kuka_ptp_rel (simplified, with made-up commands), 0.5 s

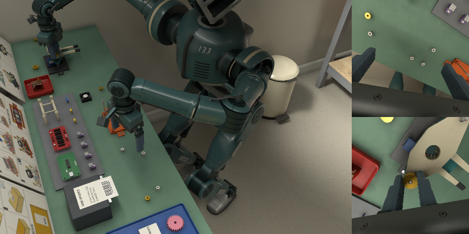R joints -29 113 25 90 -70 84 66, 428 -481 907, 0 -1 -100, -84 -55 0, 22. L joints 109 28 -89 79 -75 103 -127, 508 134 990, 0 0 -100, 0 -100 0, 110. Torso joints 260. Base. Camera 899 772 1839, -47 -51 -72, -75 66 2

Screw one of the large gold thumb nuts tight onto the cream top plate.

R: PTP_REL {A1 1.58, A2 1.37, A3 -2.87, A4 -0.10, A5 1.67, A6 -1.24, A7 22.19}
R: GRIP(12.1)
